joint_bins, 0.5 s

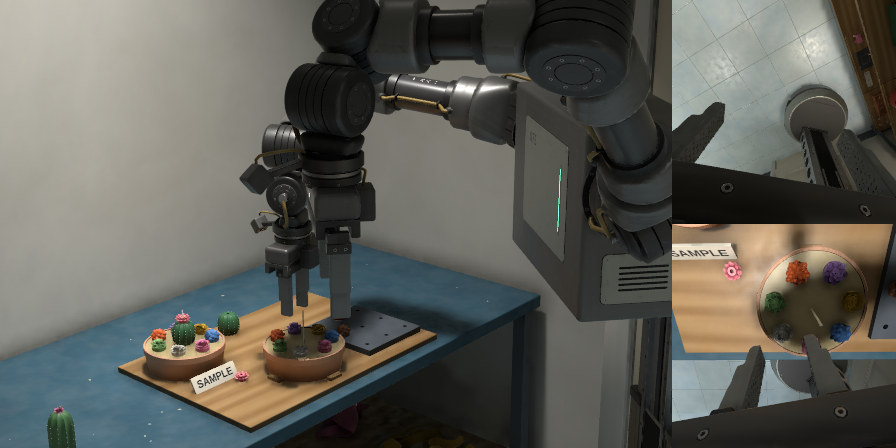R joints 100 41 -114 110 -71 1 14, 490 -292 151, 1 0 -100, -59 -81 -1, 40. L joints -30 143 38 97 -78 43 132, 487 400 451, 0 0 -100, 0 -100 0, 110. Torso joints 846. Camera 601 1545 897, -10 -95 -31, -99 11 -2

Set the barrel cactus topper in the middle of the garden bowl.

132 143 113 63 133 149 51 143 128 127 128 129 128 127 128 255 129
